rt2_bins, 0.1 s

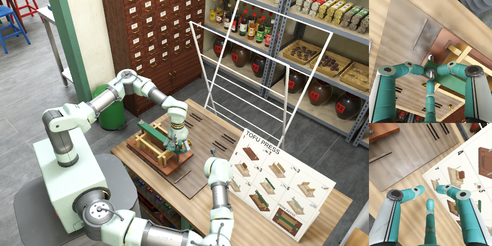R 572 -166 164, 45 34 -83, 67 -74 5, 29, tips 0 -22 146, 19 11 147, -19 11 147. L 494 82 127, -2 -4 -100, -97 24 1, 30, tips 0 23 132, 20 -12 133, -20 -12 132. Base. Camera 17 -775 1243, 37 62 -69, 86 -51 1

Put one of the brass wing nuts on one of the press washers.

0 128 128 128 128 128 128 204 128 128 128 128 128 128 128 128 128 131 137 136 130 127 140 197 128 128 128 128 128 128 128 128 128 128 128 128
